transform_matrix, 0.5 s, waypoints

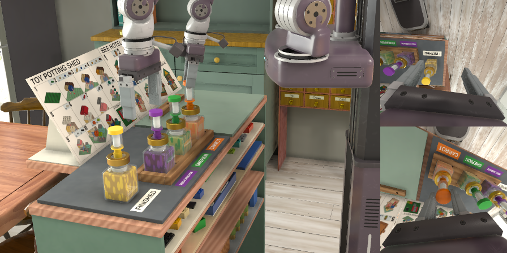R 386 -78 1074, 17 6 -98, -32 95 0, 36. L 413 393 1155, 1 0 -100, 34 94 0, 94. Base. Camera 120 1490 1534, 16 -92 -36, -99 -15 -4
right matrix: -0.930 -0.324 0.172 0.386 -0.318 0.946 0.059 -0.078 -0.182 0.000 -0.983 1.074; gripper: 0.036
left matrix: -0.941 0.339 0.009 0.413 0.339 0.941 0.000 0.393 -0.008 0.003 -1.000 1.155; gripper: 0.094
base: 0.000 0.000 0.000

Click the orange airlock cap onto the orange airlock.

right matrix: -0.946 -0.324 -0.003 0.386 -0.324 0.946 -0.006 -0.078 0.005 -0.005 -1.000 1.066; gripper: 0.024
left matrix: -0.941 0.339 0.008 0.414 0.339 0.941 -0.001 0.393 -0.008 0.002 -1.000 1.154
